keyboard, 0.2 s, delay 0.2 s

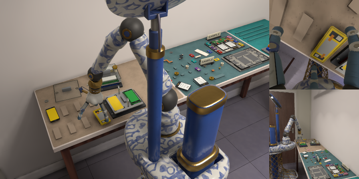R -253 993 992, -15 99 -8, 86 17 48, 142, tips 0 -82 147, 71 41 147, -71 41 147. Base. Camera 1046, -2 64 77, 100 4 0

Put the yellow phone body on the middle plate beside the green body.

> a1 f4
